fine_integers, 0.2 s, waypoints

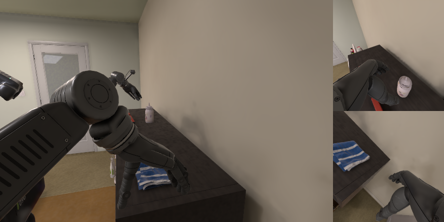R 410 -289 117, 0 0 -100, 98 18 0, 96, tips 15 -12 123, 21 106 124, 4 106 125, -12 107 121, -28 103 103. L 539 664 189, 52 -15 -84, -31 -95 -2, 81, tips 15 1 125, 21 -95 126, 4 -95 125, -12 -96 121, -27 -94 107. Camera 345 -585 346, 30 93 -20, 95 -31 0
40996,-28904,11703,-20152,-24093,-39,9600,1501,-1232,12295,2087,10575,12419,391,10634,12488,-1232,10716,12123,-2776,10343,10274,53885,66386,18891,29082,-4740,8625,8119,1468,115,12471,2100,-9498,12564,416,-9510,12546,-1237,-9594,12116,-2729,-9445,10695

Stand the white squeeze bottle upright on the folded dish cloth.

41019,-28921,11686,-20139,-24079,-57,9600,1553,-1197,12249,2082,10523,12423,396,10653,12485,-1227,10735,12118,-2795,10494,10229,54174,68068,18799,29261,-3650,8709,8161,1482,147,12467,2069,-9556,12581,416,-9558,12545,-1241,-9575,12118,-2726,-9441,10697
